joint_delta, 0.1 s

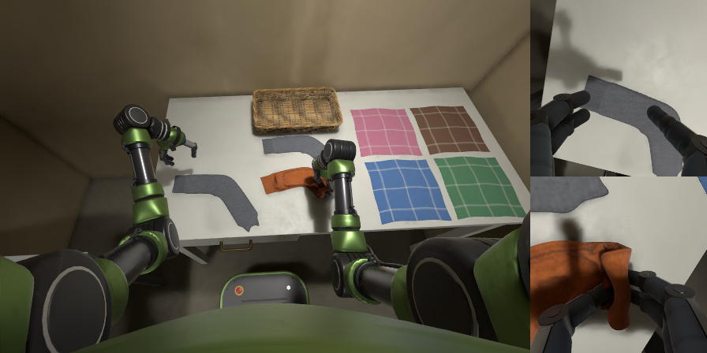R joints 4 3 97 12 -88 137, 468 -262 837, -29 -25 -92, -71 -59 38, 7, tips 0 -12 143, 12 12 146, -12 11 146. L joints 15 20 89 42 -104 102, 583 280 927, 0 0 -100, 25 -97 0, 65, tips 0 42 146, 12 -40 147, -12 -40 147. Torso joints 677. Base. Head -3 62. Camera 98 -3 1663, 47 -2 -88, -5 -100 0

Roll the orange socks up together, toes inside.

R476527465463474512493t500505498i500495498m500496498 L500500499500500500501t500500500i500500500m500500500
